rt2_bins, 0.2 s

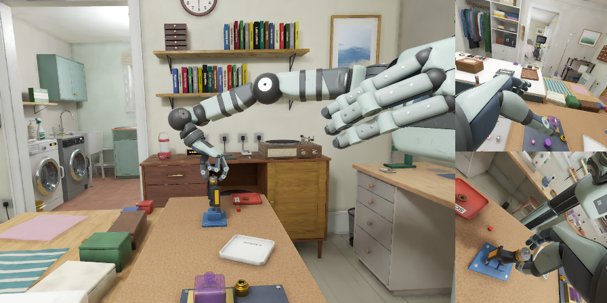R 498 -380 140, 1 1 -100, -91 41 0, 36, tips 13 15 105, 20 64 105, 5 64 105, -8 34 55. L 419 220 330, 29 -83 -48, -95 -30 -4, 81, tips 13 10 103, 18 -89 104, 3 -89 105, -11 -90 102. Base. Camera 593 450 338, -17 -98 -14, -99 17 -2

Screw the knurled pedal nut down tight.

0 128 128 128 128 128 126 166 128 132 128 128 124 128 128 124 128 128 128 128 128 128 128 128 128 128 0 128 128 128 128 128 128 128 128 128 128 128 128 128 128 128
